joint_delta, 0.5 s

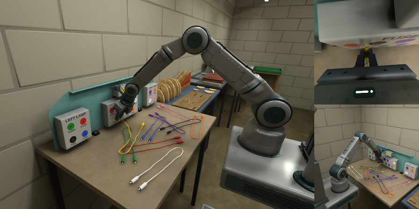R joints -10 47 -2 89 -15 16 26, 739 71 69, 49 -3 -87, -6 -100 0, 11. Torso joints 556. Base. Camera 173 723 492, 42 -83 -37, -88 -46 4

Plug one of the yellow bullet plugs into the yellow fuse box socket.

R500512498480499498499489 B500500500
